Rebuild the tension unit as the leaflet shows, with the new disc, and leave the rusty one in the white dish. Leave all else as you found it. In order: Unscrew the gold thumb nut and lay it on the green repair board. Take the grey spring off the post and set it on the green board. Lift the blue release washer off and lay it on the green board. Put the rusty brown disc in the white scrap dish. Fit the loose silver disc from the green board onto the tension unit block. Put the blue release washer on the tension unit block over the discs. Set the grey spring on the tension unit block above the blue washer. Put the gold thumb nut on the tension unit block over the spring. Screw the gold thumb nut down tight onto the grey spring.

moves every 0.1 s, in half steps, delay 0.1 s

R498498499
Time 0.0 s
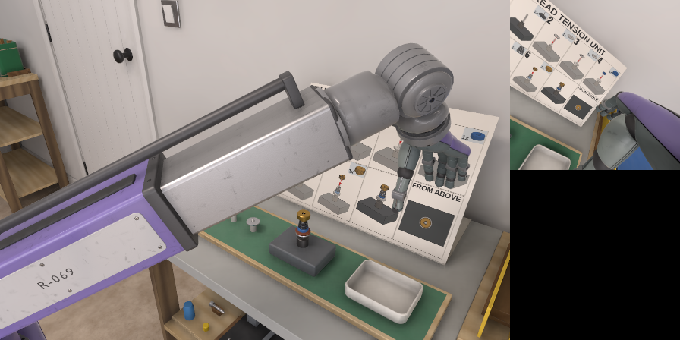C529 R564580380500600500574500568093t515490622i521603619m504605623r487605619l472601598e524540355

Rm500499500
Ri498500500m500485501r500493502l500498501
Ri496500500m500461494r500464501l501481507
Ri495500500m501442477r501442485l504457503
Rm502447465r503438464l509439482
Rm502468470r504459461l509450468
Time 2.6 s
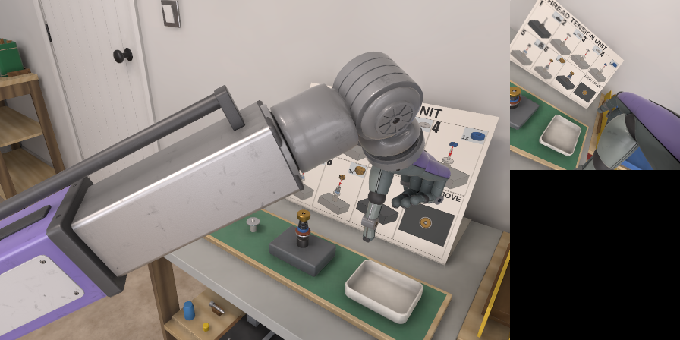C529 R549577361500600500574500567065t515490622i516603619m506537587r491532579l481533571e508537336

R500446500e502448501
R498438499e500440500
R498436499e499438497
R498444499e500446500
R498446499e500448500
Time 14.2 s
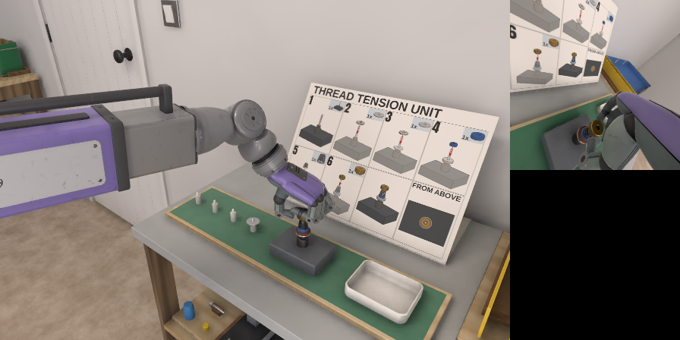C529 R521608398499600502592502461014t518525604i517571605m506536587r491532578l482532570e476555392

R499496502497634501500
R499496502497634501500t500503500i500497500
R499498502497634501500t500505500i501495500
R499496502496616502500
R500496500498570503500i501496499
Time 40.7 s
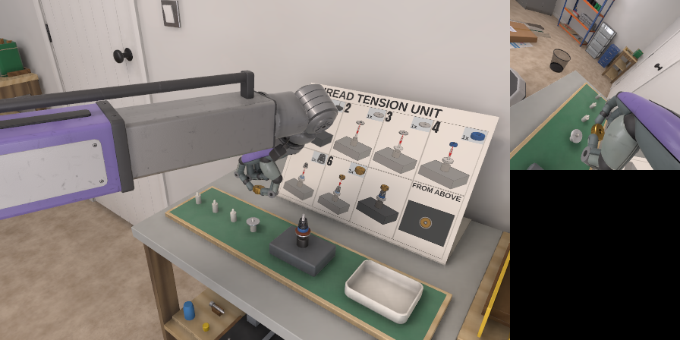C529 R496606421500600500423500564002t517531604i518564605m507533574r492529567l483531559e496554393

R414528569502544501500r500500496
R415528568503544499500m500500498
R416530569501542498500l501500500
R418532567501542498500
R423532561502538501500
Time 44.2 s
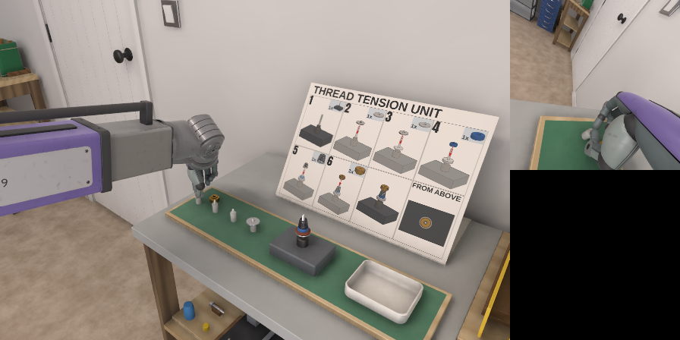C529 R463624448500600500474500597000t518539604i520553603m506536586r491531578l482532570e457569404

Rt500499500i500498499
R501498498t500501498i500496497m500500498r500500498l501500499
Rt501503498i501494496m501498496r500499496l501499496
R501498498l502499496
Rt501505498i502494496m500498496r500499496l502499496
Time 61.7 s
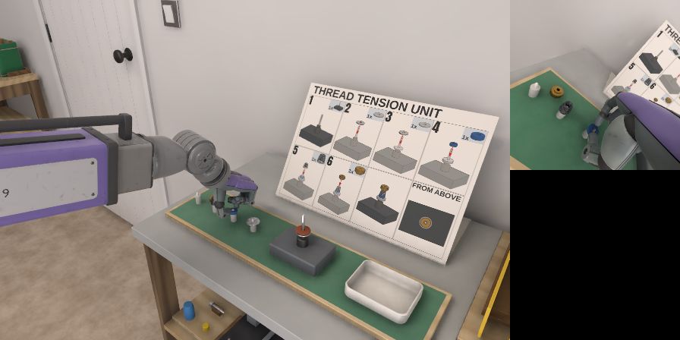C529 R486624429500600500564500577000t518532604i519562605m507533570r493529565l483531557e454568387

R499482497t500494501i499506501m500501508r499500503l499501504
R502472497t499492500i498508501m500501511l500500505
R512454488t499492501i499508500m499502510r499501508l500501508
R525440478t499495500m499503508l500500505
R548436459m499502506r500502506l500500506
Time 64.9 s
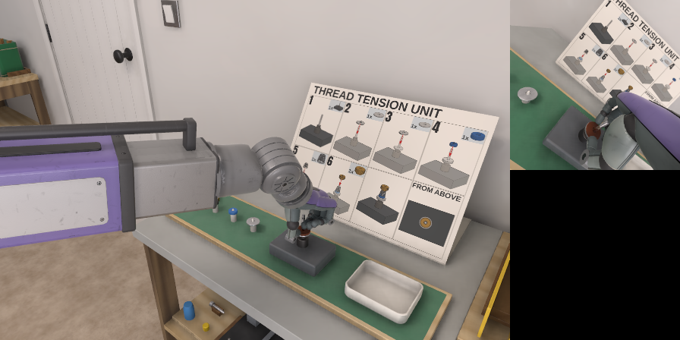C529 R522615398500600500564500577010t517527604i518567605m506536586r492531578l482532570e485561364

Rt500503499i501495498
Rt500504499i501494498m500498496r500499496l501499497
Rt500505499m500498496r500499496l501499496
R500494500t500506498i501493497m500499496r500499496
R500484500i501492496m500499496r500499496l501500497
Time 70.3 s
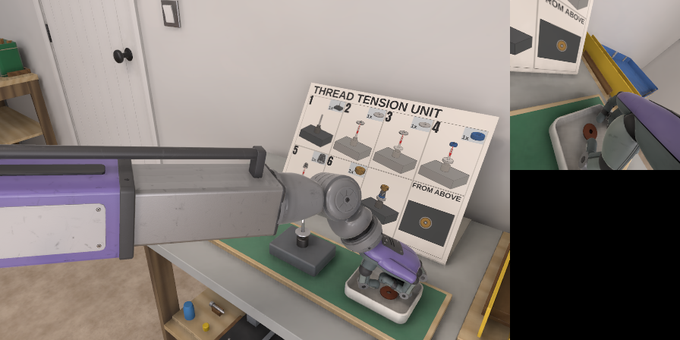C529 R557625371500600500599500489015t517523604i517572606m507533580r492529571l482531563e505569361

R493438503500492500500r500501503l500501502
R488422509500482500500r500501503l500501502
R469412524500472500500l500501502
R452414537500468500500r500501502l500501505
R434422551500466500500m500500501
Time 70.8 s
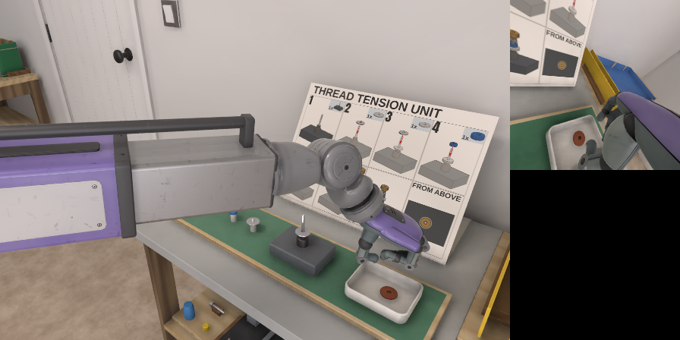C529 R553608374500600500600500502017t517522604i517573606m506536586r491531577l482532567e500554361

R424436559500466500500
R416452566500466500500
R413466571500468500500
R410478572502468501500
R409488574501466503500
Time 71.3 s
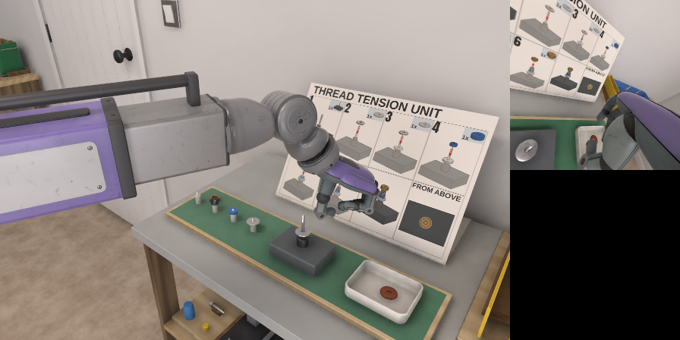C529 R534595389501600499596499529017t517522604i517573606m506536587r491531578l482532570e484545367

R409500574501466503500
R409510574502466501500
R409522574502466501500
R411534570502466501500
R418550567502466501500
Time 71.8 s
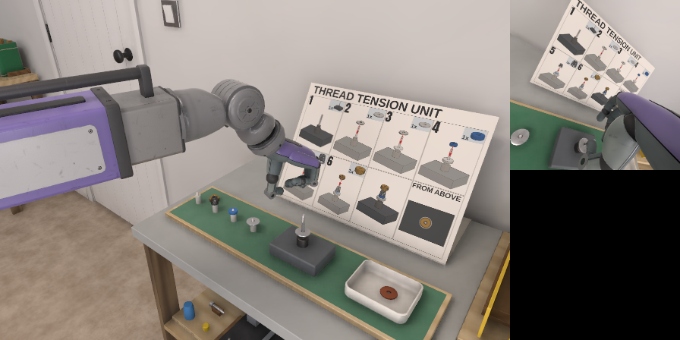C529 R512597407501600500584500555017t517522604i517573606m506536587r491531578l482532570e468547376

R427564559502466501500
R444574546500470500500
R463574531500474500500
R479562515501480503500
R492544505501486503500
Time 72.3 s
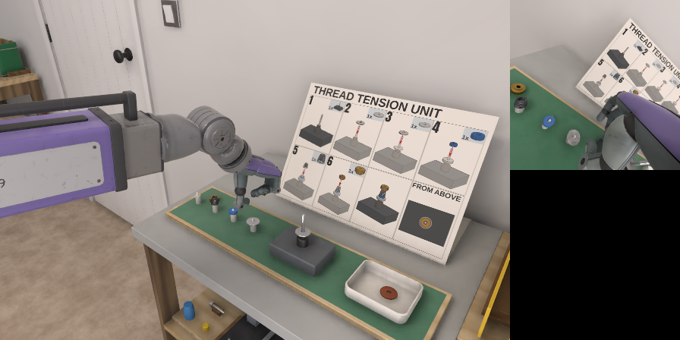C529 R498613419501600499567500574017t517522604i517573606m506536587r491531578l482532570e462560380

R498524499
hold
hold
hold
R501514498
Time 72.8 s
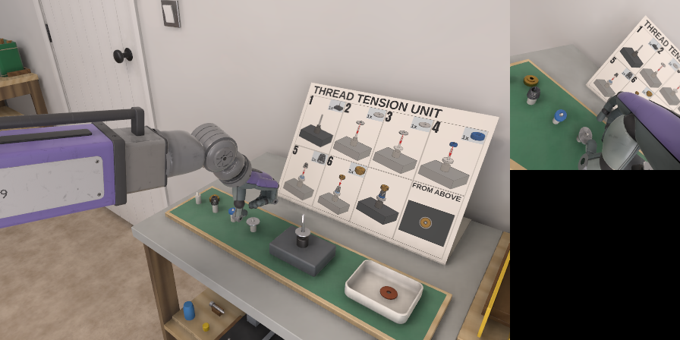C529 R497617419500600500564500577017t517522604i517573606m506536587r491531578l482532570e462563380

R499530497
R499536497
R499532497t500502500i500498500
R501522498t501505500i501494500
R501512498
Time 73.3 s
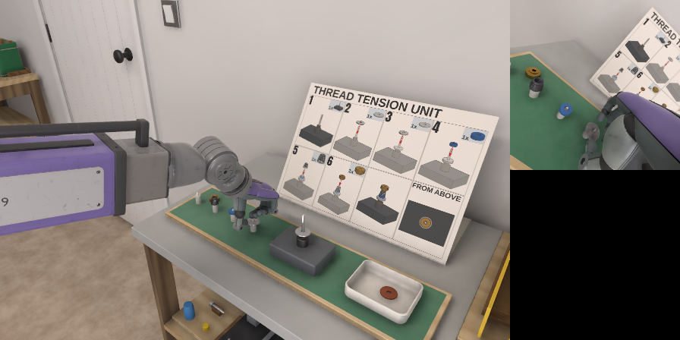C529 R497624419500600500564500577015t517524604i517571606m506536587r491531578l482532570e463569380

Ri501494499
R498500499t500502500i501495499
Rt500501500i500500499
Rt499500499i500496499m500500499l501500500
Rt500501498i500496498m500499497r500499496l501499497
Rt501503498i501494498m500498496l501499496
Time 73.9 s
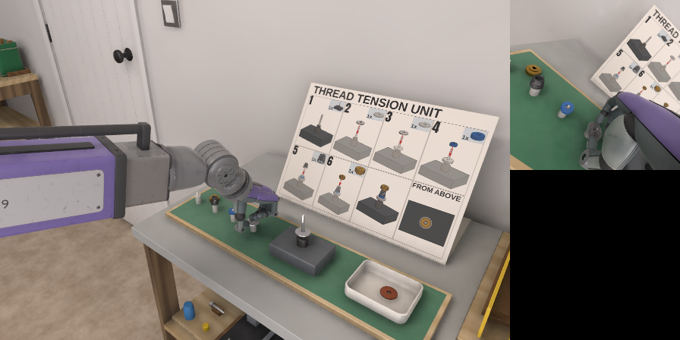C529 R497625419500600500564500577010t517527604i518567605m506536586r491531578l482532570e463569380

Rm500498496r500499496l501499496
Rm500498496r500499496l502499496
Rt500504499i501495498m500498496r500499496l502500496
R501498498i501494498m500499496r500499496l501500496
R501492498t500505498i501493497m501499496r500499496l501500497
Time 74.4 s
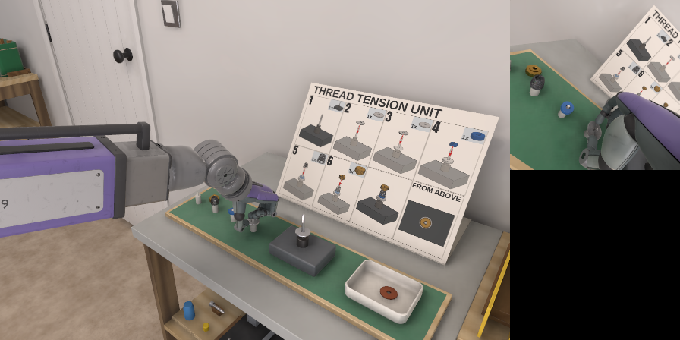C529 R497625419500600500564500577006t518528604i518565604m506533580r492530572l483531563e463569380

R501478498i501492497m501499496r500499496l500500497
R500464500t500507497i502491496m500499496r500499496
R502452497i502490496m500500497r500499496l500500498
R507444492m500500497r500500496l501500498
R521440480
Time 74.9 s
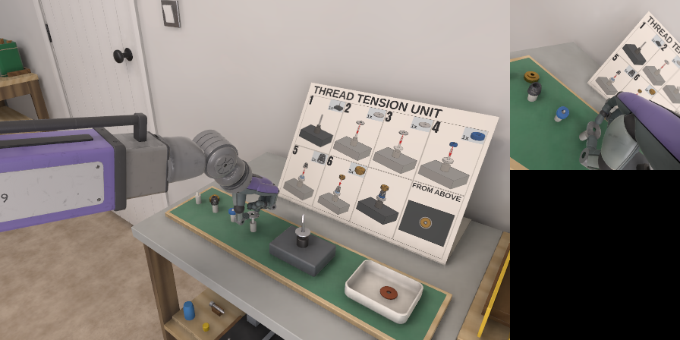C529 R497618419500600500564500577005t518528604i519565605m507532574r492528567l483531559e463562379

R541434464i501490495m500500497r500500497l501500499
R561436446
R577446434
R582462430t500508496i502489494m500501498r500501498
R578478433
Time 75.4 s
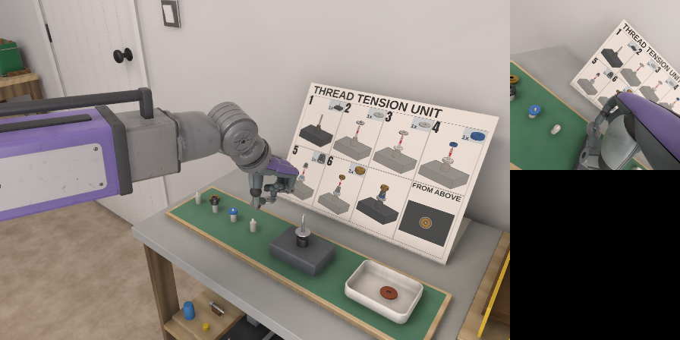C529 R510604408500600500564500577005t518528605i518565605m507532571r492528565l483531557e475551370

R562494444r500501498
R544506461
R525510478
hold
hold
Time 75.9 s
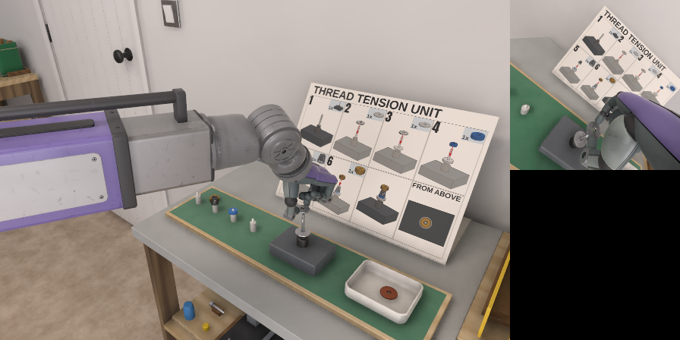C529 R522603398500600500564500577006t518528605i518565605m507533570r493529565l483531557e484552364

hold
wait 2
R498500499
R498502499
R498504499
R498508499
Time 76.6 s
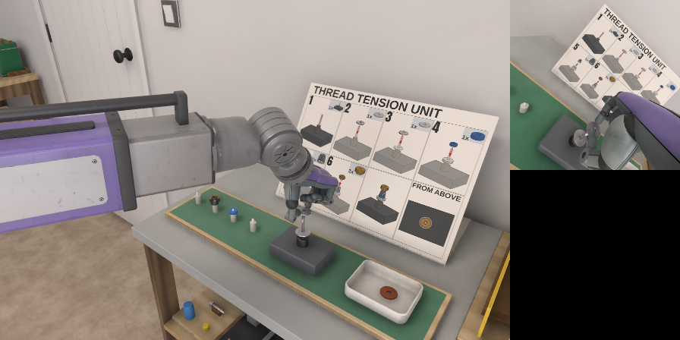C529 R522604398500600500564500577006t518528605i518565605m507533570r493529565l483531557e484552364

R498510499
R501512498
R501510498
R501512498
R498510499
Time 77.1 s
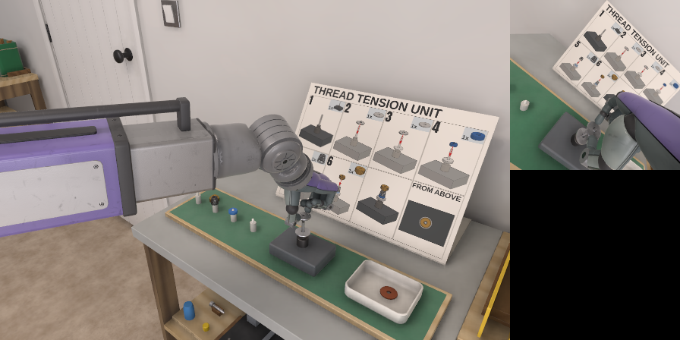C529 R522607398500600500564500577006t518528605i518565605m507533570r493529565l483531557e484555364

R498512499
R498512499
R498512499
R501510498
R501510498
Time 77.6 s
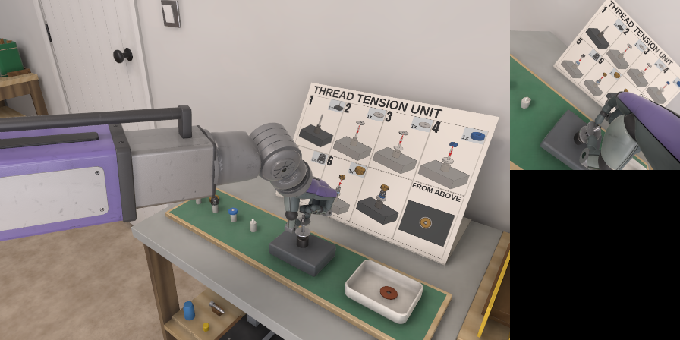C529 R522610398500600500564500577006t518528605i518565605m507533570r493529565l483531557e484557364

R500510500
R498512499
R498512499
R499512497
R498510499
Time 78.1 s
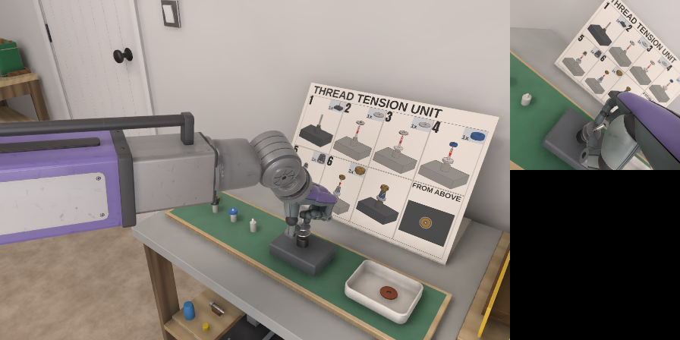C529 R522613398500600500564500577006t518528605i518565605m507533570r493529565l483531557e484560364

R498510499
R500506500
hold
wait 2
Rt500505498i501494497
Rt500501500i500499500r500500499
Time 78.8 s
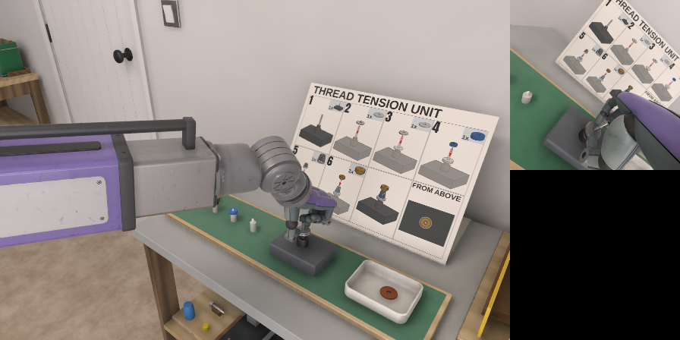C529 R522615398500600500564500577006t518528605i518565605m507533570r493529565l483531557e484561364

Rt500499500i500501500r500501500
Rr499500500
R499496497t500498500i500502500r499500500
R499490497t500498500i500502500r500500499
R498482499t499495500i499505500r500500499
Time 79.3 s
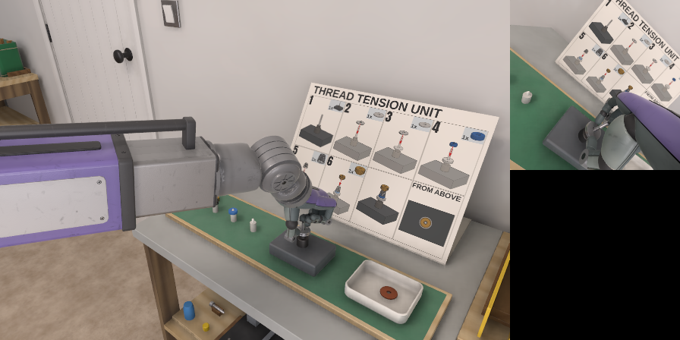C529 R522614398500600500564500577009t518526605i518567605m507533570r492529565l483531557e484561364

R498474499t499500500i500501500m500501508r500500503l499501504
R498464499m500501511r499501506l500500505
R497458501i500499500m499502511l499501509
R481462516t500502499m499503508l500500505
R458474535m499502506r500501503l500500506
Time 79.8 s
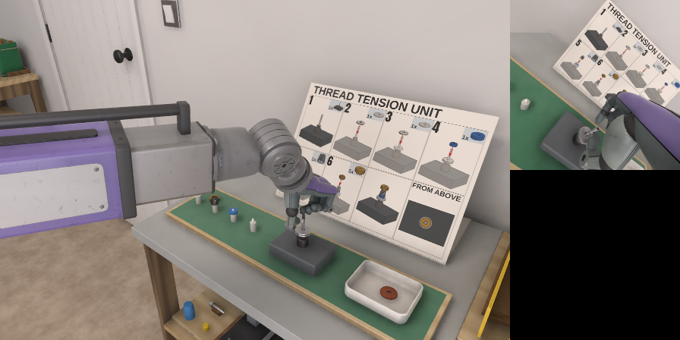C529 R521607399500600500564500577010t517526605i518569605m506535582r492530572l482531564e483554365

R436490552m500501503r500501503l500500505
R425504562m500501502r500501503
R418516567502498501500m500501502r499501503
R416522569l501501502
R416526569r500500502
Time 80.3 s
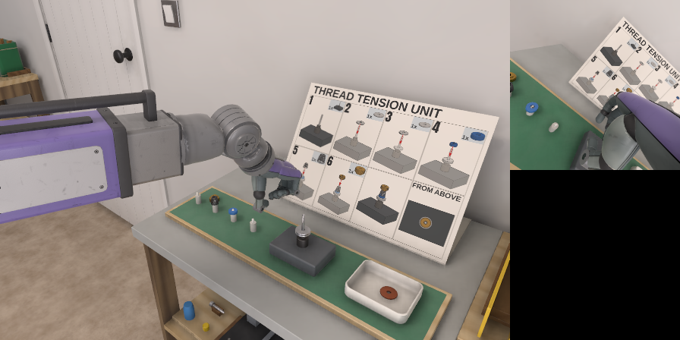C529 R503608414500600500564500577010t517527604i518569605m506536586r491532576l482531569e468555376

R420530566
R430530558l500501501
R440530550l500501501
R458526535
R472522523
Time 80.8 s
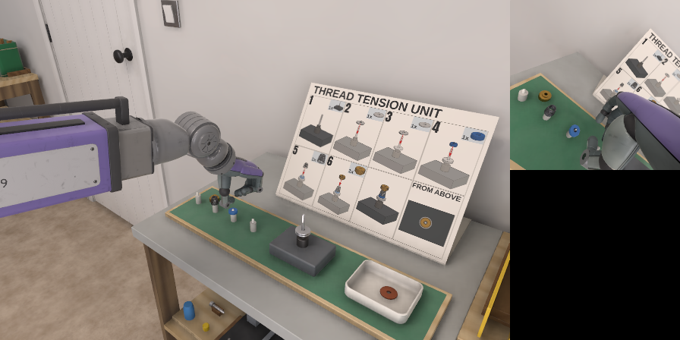C529 R487615427500600500564500577010t517527604i518569605m506536586r492532578l482532570e454561386

R488514509
hold
hold
hold
R501512498
R501526498
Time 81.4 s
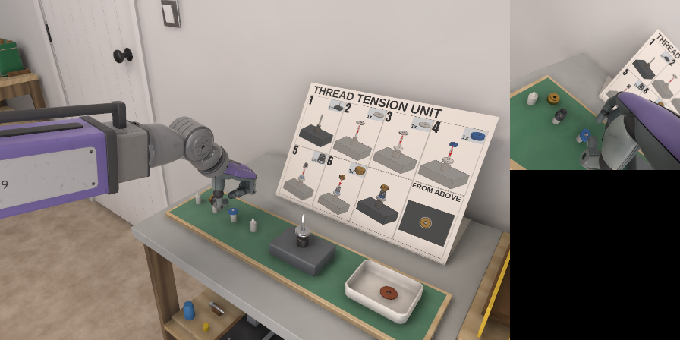C529 R485618429500600500564500577010t517527604i518569605m506536586r492532578l482532570e453563387

R501532498
R499530497t500501500i500498499
R499520497t500505500i500495499
R499512497
Ri500496500
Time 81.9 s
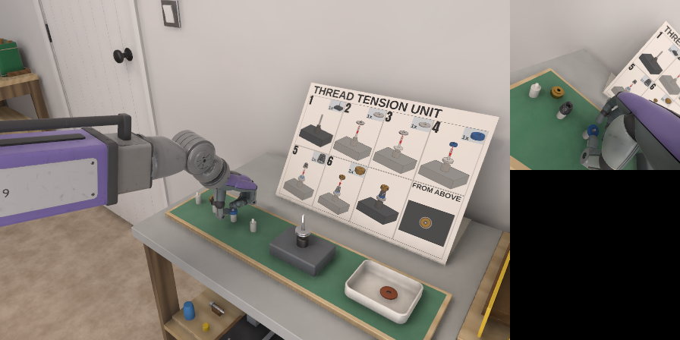C529 R485624429500600500564500577005t517531604i518565605m506536586r492532578l482532570e453568387

Ri500496500
Ri500496499
Rt500498499i500499499
Rt501501498i501497498m500499498r500499498l501500499
Rt501501499m500498496r500499496l501499497
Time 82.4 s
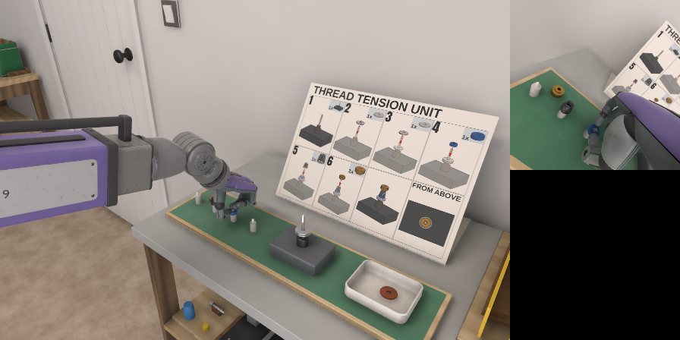C529 R486624429500600500564500577003t517531603i518562604m506536586r492531578l482532570e453568387

Rt501503499i501496498m500498496l501499496
Rt500503500m500498496r500499496l501499496
Rt500504499i500496499m500499496r500499496l501500497
R501496498t500505498i501495498m501499496r500499496l501500497
R501490498t500505497i501493497m501499496r500499496l501500497
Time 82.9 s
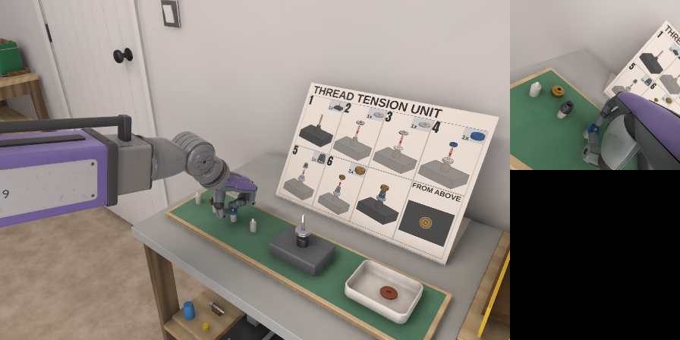C529 R485624429500600500564500577000t518533604i519561604m506534580r492530572l482531564e453568387

R501478498t500506497i501492497m500499496r500499496l501500496
R500464500t500507496i501491496m500499496r500499496l501500496
R503452495m500499496r500499496l501500496
R509444489m500499496r500499496l501500497
R526442476
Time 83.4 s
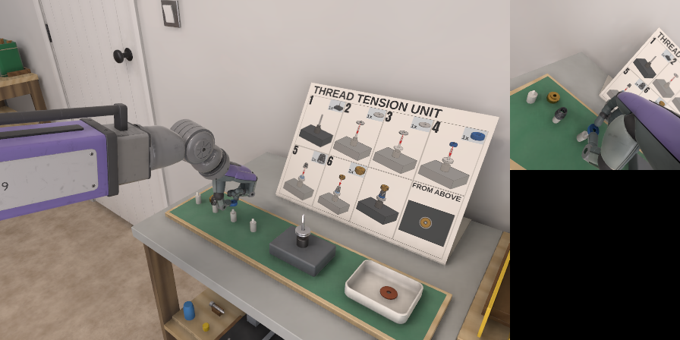C529 R486616428500600500564500577000t518533604i518561605m507532574r492528567l483531559e454561386

R548440459m500500497r500500497
R568444441
R584452427
R590464421
R595472417m500500499r499501498
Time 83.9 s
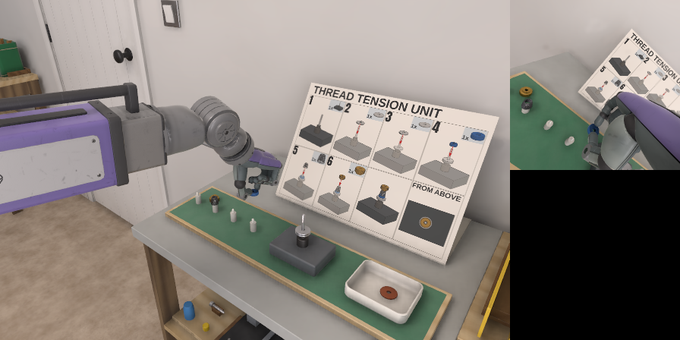C529 R503603414500600500563500577000t518533604i518561605m507532571r492528565l483531557e468552376

R590482421
R583490429
R564500445
R545508460
R526510476
